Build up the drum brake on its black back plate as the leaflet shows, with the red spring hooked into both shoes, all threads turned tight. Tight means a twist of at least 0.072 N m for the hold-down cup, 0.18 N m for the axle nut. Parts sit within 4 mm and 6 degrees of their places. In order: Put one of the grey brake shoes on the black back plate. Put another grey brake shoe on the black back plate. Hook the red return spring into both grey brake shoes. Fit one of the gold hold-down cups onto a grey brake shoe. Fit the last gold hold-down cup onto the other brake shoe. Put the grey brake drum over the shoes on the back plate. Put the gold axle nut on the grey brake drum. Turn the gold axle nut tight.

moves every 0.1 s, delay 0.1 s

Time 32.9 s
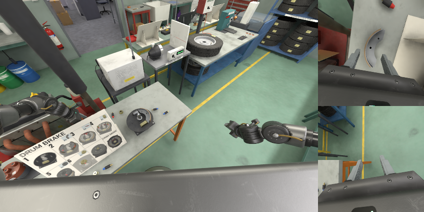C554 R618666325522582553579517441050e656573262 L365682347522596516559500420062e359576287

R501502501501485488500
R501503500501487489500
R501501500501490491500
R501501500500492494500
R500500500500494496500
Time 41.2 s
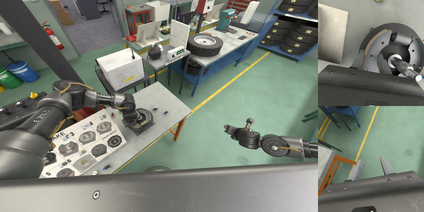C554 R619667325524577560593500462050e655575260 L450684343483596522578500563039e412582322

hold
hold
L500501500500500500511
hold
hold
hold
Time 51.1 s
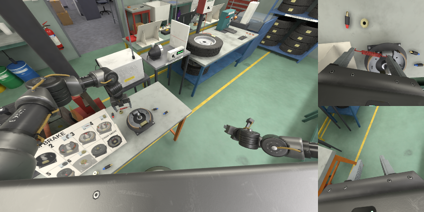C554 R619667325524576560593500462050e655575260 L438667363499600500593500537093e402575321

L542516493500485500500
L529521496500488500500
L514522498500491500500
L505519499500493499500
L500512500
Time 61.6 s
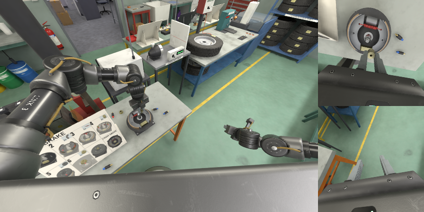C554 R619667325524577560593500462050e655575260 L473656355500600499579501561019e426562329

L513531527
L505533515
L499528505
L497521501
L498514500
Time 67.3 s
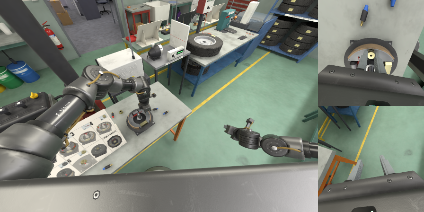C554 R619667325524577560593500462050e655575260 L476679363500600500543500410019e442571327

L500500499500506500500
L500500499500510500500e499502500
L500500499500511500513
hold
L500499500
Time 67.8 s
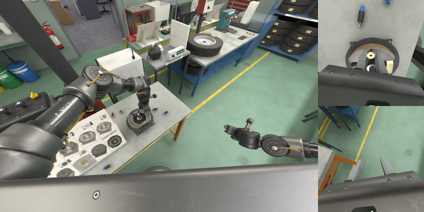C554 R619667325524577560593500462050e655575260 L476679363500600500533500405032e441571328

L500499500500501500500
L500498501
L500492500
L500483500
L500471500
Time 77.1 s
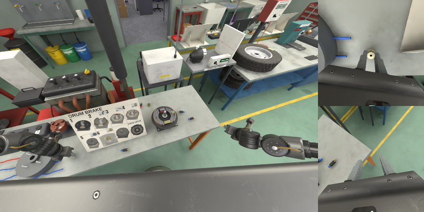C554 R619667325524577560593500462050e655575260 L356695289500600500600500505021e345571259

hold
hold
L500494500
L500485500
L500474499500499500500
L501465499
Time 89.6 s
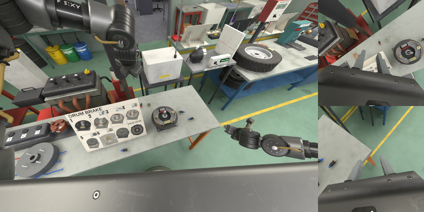C554 R619667325524577560593500462050e655575260 L457598371484586548586536465032e418511318

L444510493507483495500
L443510492504482494500
L443512491500482495500
L443512491498481495500
L442512491498481496500e464509486
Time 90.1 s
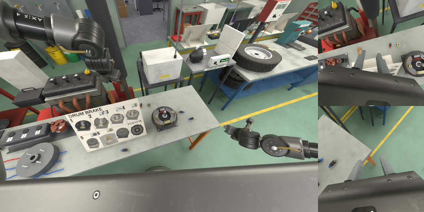C554 R619667325524577560593500462050e655575260 L429604367477586546596529495032e397516313

L442512491499481496500e465509484
L442513489499480496500e466510483
L443513488499480497500
L443514488500481498500
L443515487500481498500
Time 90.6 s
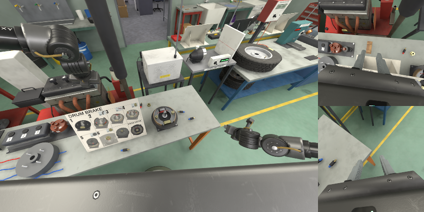C554 R619667325524576560593500462050e655575260 L400610362468588536593523527032e380521305

L444516486500480498500
L445515486501480498500e476512483
L445516484502480499500e477515483
L445518483502480500500e476519482
L447520481502481500500e478519482
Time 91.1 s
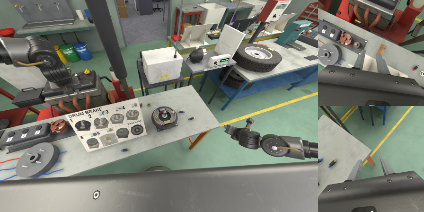C554 R619667325524577560593500462050e655575260 L372618355460589524579519558032e366529296

L448520480502481501500
L449522478502481501500
L452523477503481501500
L454525474503481502500
L456526472504481503500
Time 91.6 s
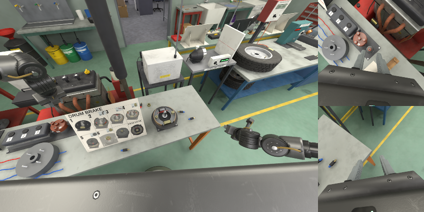C554 R619667325524577560593500462050e655575260 L347630344453587514555517582032e358538287

L458529469504480503500e486524483
L461530467504481503500e487525484
L466531465504481503500e488525482
L469532462505482504500e487526481
L474533458505481505500
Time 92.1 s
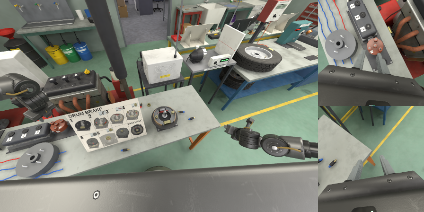C554 R619667325524577560593500462050e655575260 L328645327446584502524513596032e351551278

L480533455505482505500
L489532453506482505500e492522481
L497529453506483506500e495522485
L504524458505485505500
L508519466504488504500
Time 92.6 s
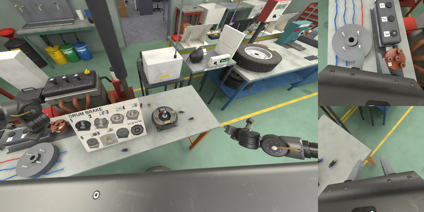C554 R619667325524577560593500462050e656575260 L323661304439579493493504600032e348561271

L509513475503491503500
L508509483502494503500
L505505489501496502500
L503503494
L501501497500499500500
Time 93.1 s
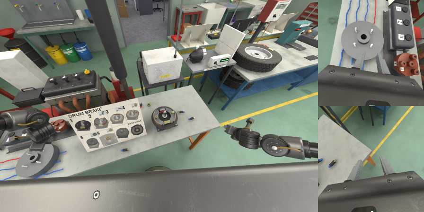C554 R619667325524577560593500462050e655575260 L326665296436576489483500599032e348565271

hold
hold
hold
B500500505
B500500519
R499500500 B500500537
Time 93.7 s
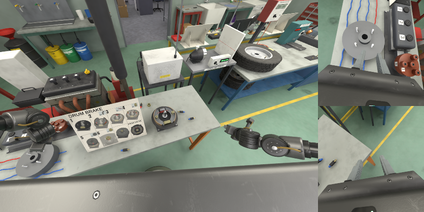C554 R619667325524577560593500462050e655575262 L326665295437576489483500598032e348565269

L498501498 B500500549
R498499501 B500500550
B500500539
B500500519
R502501499 L503498501
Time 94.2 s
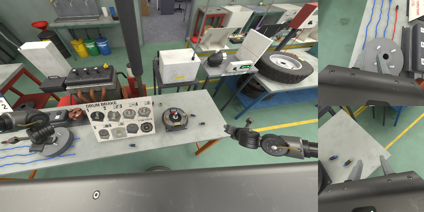C554 R619667325524576560593500462050e656575261 L326666295437577489483500598032e349565270

R503501499 L503498502
hold
hold
L499501500
hold
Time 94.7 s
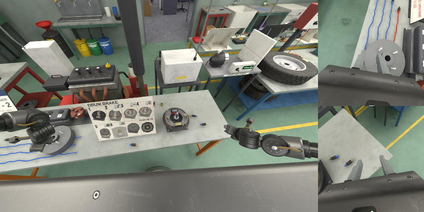C554 R619667325524577560593500462050e655575260 L326665295437577489483500598032e348565271

hold
hold
R498498511499499500500 L500501508500500500540
R495496523498498499500 L498504517500500500540
R492493539498497498500 L498507528500501501540
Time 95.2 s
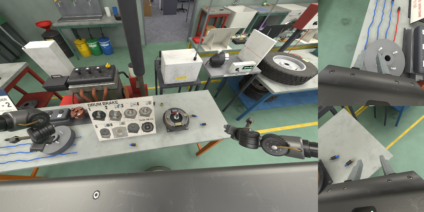C554 R618667326524577560593500463050e655575261 L326665297437576489483500598032e348565272

R491492550498496497500 L498509535500501501531
R490491556498496496500 L499508535
R491493554498496497500 L499506528500501501500
R491497547500495499500 L499504520
R492501536501495502500 L499503513
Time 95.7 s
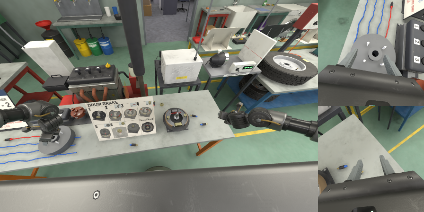C554 R614663353523577559595495470050e648581278 L325669312435575489484500599076e356569284

R494506524502496503500 L499501507500500500500
R496509515502497503500 L500500504
R498510506502497503500 L500500502
R499507501
R500503499
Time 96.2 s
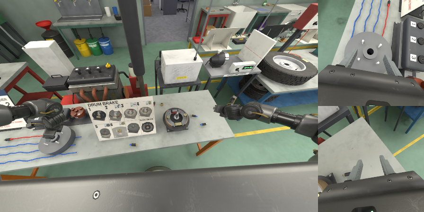C554 R611667362516577562597500476050e646584280 L325670316435575489484500599076e357570286

hold
hold
hold
hold
L497505500
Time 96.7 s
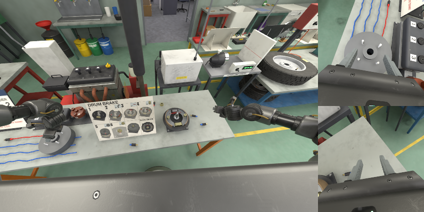C554 R611667362515576563597500476050e646584280 L325670316435575490484500599076e357570286

L493512499
L491519498
L490522498
L491521499
L492518499
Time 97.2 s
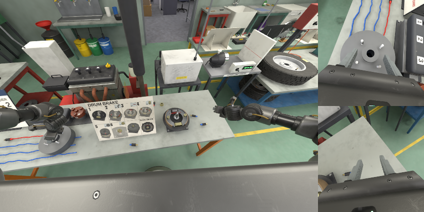C554 R611667362516576563597500476050e646584280 L320678315435575489484500599076e360576287

L495514499
L496511499
L497507500
L498504499
hold
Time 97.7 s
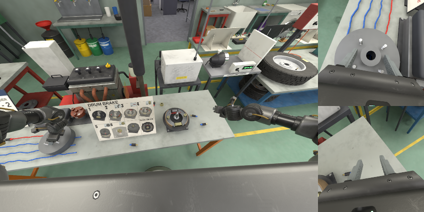C554 R611667362515576563597500476050e646584280 L318684315435575489484500599076e361580287

hold
L500500500500500500468
hold
hold
hold
hold
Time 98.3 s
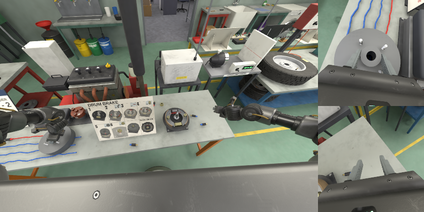C554 R611667362515576563597500476050e646584280 L318684315435575489484500599056e361580287

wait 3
L501493500
L501485500
L500471500
L500455500500501502500
L504435501501505503500
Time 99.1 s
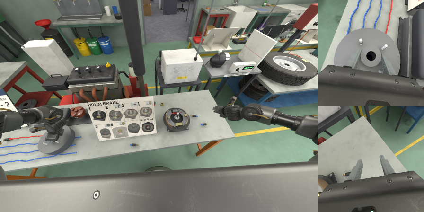C554 R612667362516577562597499476050e648584279 L320679314437577489485501599056e359574283

L507429504501510502500
L509429507500514502500
L510436512500517502500
L512438516500518502500
L514437518501518502500
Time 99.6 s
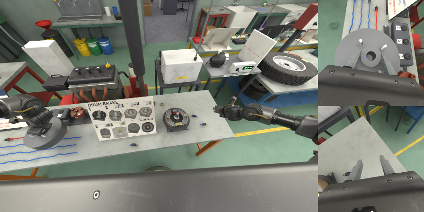C554 R612667362516576563597500476050e647584279 L322651318436577504508501600055e348557270

L517437518501518502500
L520437518502519502500
L525440516500518502500e496482491
L531454517500519501500e499480495
L527473515500515500500e501484501
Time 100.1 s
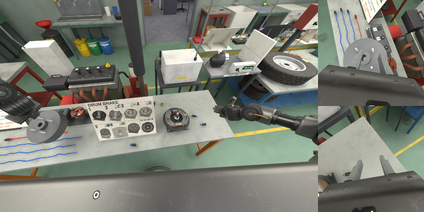C554 R611667362515576563597500476050e646584280 L330622328440575526539499592044e344548262

L513490509
L503499503499502500500
hold
hold
hold
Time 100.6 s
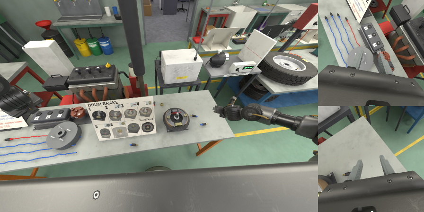C554 R611667362516576563597500476050e646584280 L336618331442575531548500588044e345545262

hold
hold
L499494501
L499489502501500499500
L500492507504500496500
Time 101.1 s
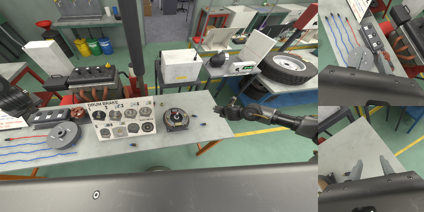C554 R611667362516576563597500476050e646584280 L336616331442575531548500588044e345545262

L499502512508500493500
L498522509510500490500
L496542501510500489532
L494554493508498492500e494518476
L494555488505497495500e497515487
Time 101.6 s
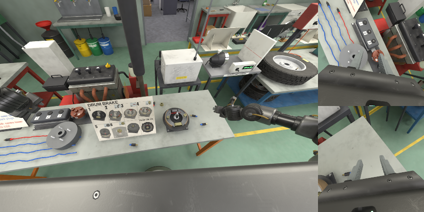C554 R611667362515576563597500476050e646584280 L335626334453578541546482587045e342551252

L495554484501494499500e501513503
L496555482497493502500
L497553481493491505500
L498553480490490506500e513521542
L498546485490491506500
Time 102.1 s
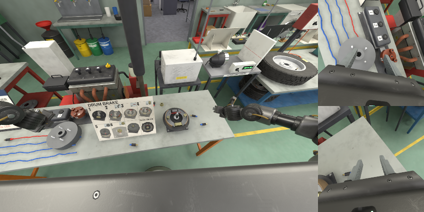C554 R611667362515576563597500476050e646584280 L332653326446578532535487593076e345559263

L499537491492493505500
L499527496495494504500
L500519497496496503500
L500512498
L500506499499499501500
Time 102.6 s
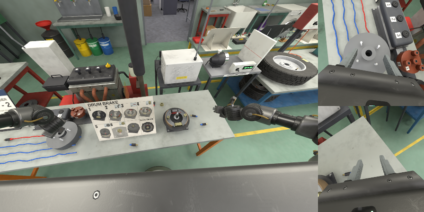C554 R611667362515576563597500476050e646584280 L332669322438577517526499597076e351567276

L500503499
hold
hold
hold
L498505501
L495511501
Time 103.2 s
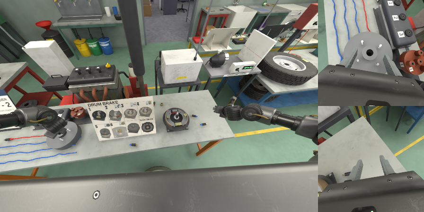C554 R611667362515576563597500476050e646584280 L332670322438576516525500597076e352568277

L493517501499499500500
L492520501
L493519502
L494516501
L496512501
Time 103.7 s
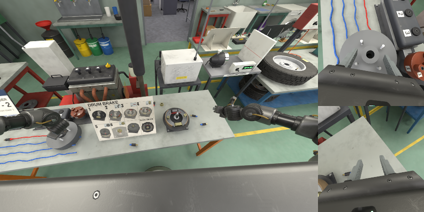C554 R611667362516576563597500476050e646584280 L329679323437576515524501597076e354574280

L497509500
L498507500
L498505500e499506495
Le498503495
hold
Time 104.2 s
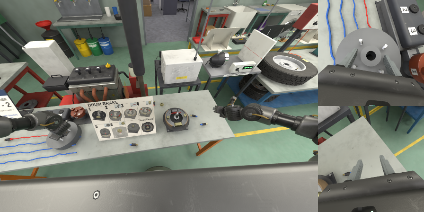C554 R611667362515576563597500476050e646584280 L327683323437577515524501597076e355577279

L500499500500500500468
hold
hold
hold
hold
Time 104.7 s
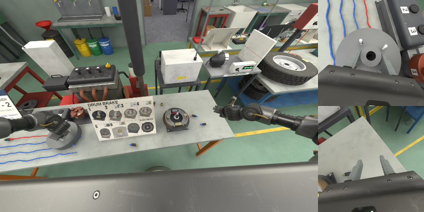C554 R611667362515576563597500476050e646584280 L327683323437577515524501597056e355576279

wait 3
L500497500
L500493500
L500485500500500500500
L500477500
L500475500
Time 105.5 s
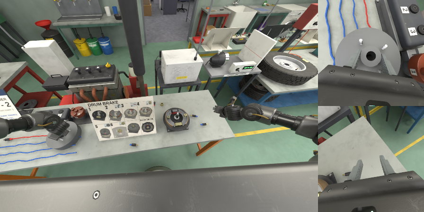C554 R612667362516576562597500476050e647584279 L328681322439578515525500597056e354574277

L503478501
L505478499
L504483498
hold
hold
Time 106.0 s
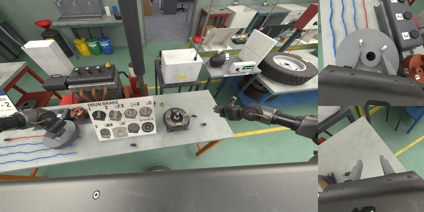C554 R612667362516576562597500476050e647584279 L328675323439577516525500597056e352571275

hold
L502492495
L499507491
L496511493
L497508497
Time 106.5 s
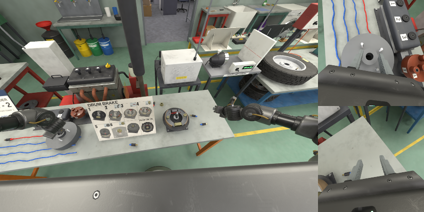C554 R611667362515576563597500476050e645584280 L326675322437576515524500597044e350572275

hold
hold
hold
R501492499 L501497500
R500483500 L499496500
